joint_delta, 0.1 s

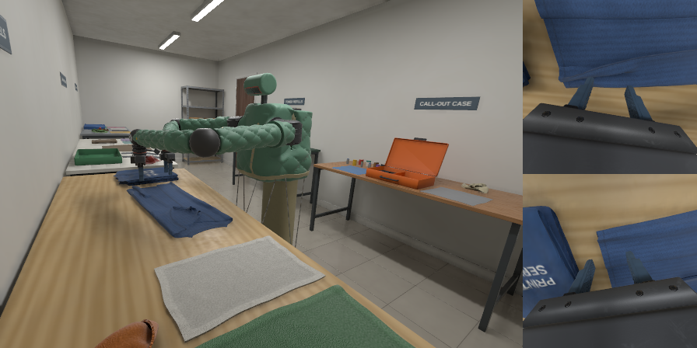R joints 82 69 -91 135 81 -86 65, 545 -303 893, 1 0 -100, 0 100 0, 57. L joints 87 9 -93 91 87 -87 66, 726 -198 907, 0 0 -100, 28 96 0, 57. Torso joints 628. Base. Camera 1086 1147 1264, -65 -72 -24, -75 66 6

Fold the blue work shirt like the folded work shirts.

R493499496499493506501497 L491457498443491507562497 T503 B500500500
